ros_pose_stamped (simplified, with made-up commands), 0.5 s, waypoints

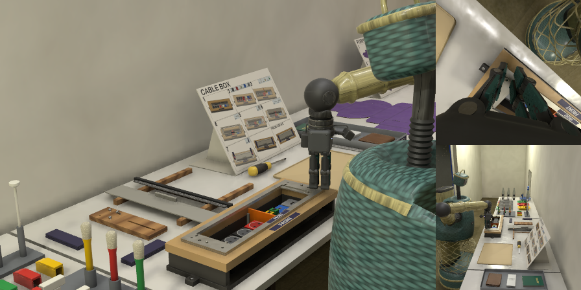R 470 -177 101, -1 -1 -100, -61 79 0, 17. Base. Camera -621 964 698, 77 -57 -30, -60 -80 -2
pose: {position: {x: 0.4697, y: -0.1767, z: 0.1007}, orientation: {x: 0.324, y: -0.946, z: 0.002, w: 0.006}}
gripper: {position: 0.0173}
base: {forward: 0.0000, left: 0.0000, turn_left: 0.000}

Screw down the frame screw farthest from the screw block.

pose: {position: {x: 0.4790, y: -0.1806, z: 0.1009}, orientation: {x: 0.743, y: -0.670, z: -0.002, w: 0.003}}
base: {forward: 0.0001, left: 0.0000, turn_left: 0.000}
